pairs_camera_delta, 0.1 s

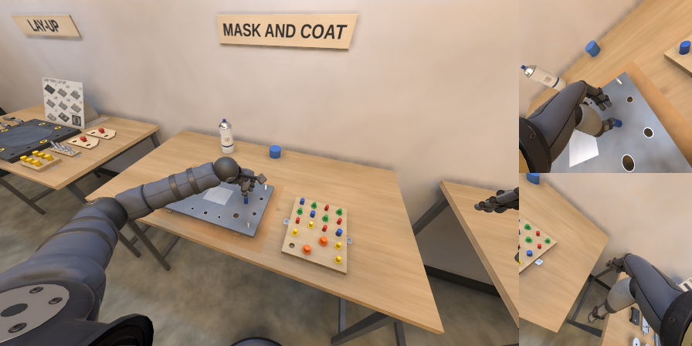R 478 111 354, 0 75 66, 31 -63 72, 96, tips 15 -12 123, 21 106 124, 4 106 125, -13 107 122, -28 104 102. L -47 74 713, 1 75 66, -32 63 -71, 22, tips 14 -28 124, 24 -65 125, 6 -66 125, -10 -40 66, -22 -40 59. Base. Head 18 41. Camera 595, 0 -75 -66

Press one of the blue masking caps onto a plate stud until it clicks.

R: position x=+0 y=-2 z=+3 rotation rx=-0.2 ry=+0.0 rz=+0.0 | L: position x=-1 y=+4 z=+5 rotation rx=+0.1 ry=-0.3 rz=+0.2 grip=+1 thumb thumb_x=+2 thumb_y=+1 thumb_z=+1 index index_x=+0 index_y=+0 index_z=+0 middle middle_x=+0 middle_y=+0 middle_z=+0 ring ring_x=+0 ring_y=+0 ring_z=+0 little little_x=+0 little_y=+0 little_z=+0 | base forward=+0 left=+0 turn_left=+0.0
